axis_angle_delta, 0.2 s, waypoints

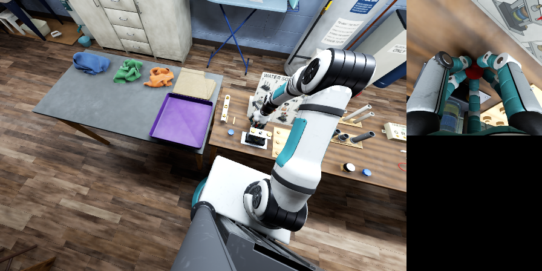R 540 47 832, -4 0 -100, -17 -99 1, 26, tips 0 -21 147, 20 -7 147, 12 17 147, -12 17 147, -19 -6 148. Base. Camera -2 210 1674, 37 15 -92, 38 -93 0

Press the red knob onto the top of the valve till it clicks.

position: -0.9 -0.4 8.0; rotation: 0.26 -0.86 -0.43 0.7; gripper: 0.8; thumb: 0.0 1.5 -0.9; index: -2.1 0.8 -1.3; middle: -1.4 -1.9 -1.4; ring: 1.2 -1.6 -1.3; little: 2.1 0.6 -1.3
